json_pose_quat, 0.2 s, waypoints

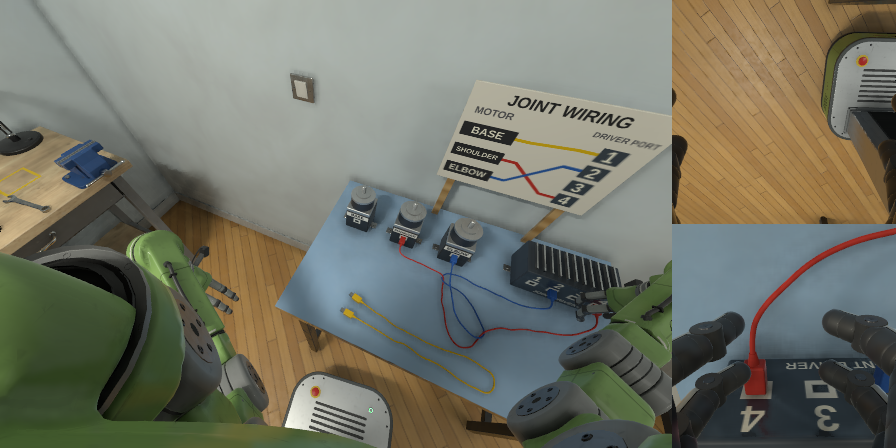R 482 -599 78, 2 -2 -100, 16 99 -1, 47, tips 18 -31 147, 18 31 147, -18 31 147, -18 -31 147. L 254 429 86, 0 0 -100, 0 -100 0, 126, tips 18 74 147, 18 -74 147, -18 -74 147, -18 74 147. Base. Camera 104 16 777, 57 16 -81, 26 -96 0
{"right": {"position": [0.482, -0.599, 0.078], "rotation": [0.008, 0.081, 0.997, -0.007], "gripper": 0.047, "thumb": [0.018, -0.031, 0.147], "index": [0.018, 0.031, 0.147], "middle": [-0.018, 0.031, 0.147], "ring": [-0.018, -0.031, 0.147]}, "left": {"position": [0.254, 0.429, 0.086], "rotation": [0.001, -1.000, 0.000, 0.002], "gripper": 0.126, "thumb": [0.018, 0.074, 0.147], "index": [0.018, -0.074, 0.147], "middle": [-0.018, -0.074, 0.147], "ring": [-0.018, 0.074, 0.147]}, "base": [0.000, 0.000, 0.000]}

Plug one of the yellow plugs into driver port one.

{"right": {"position": [0.468, -0.538, 0.090], "rotation": [0.007, 0.051, 0.999, -0.002], "thumb": [0.018, -0.031, 0.146], "index": [0.018, 0.032, 0.147]}, "left": {"position": [0.254, 0.430, 0.086], "rotation": [0.000, -1.000, 0.000, 0.001]}}
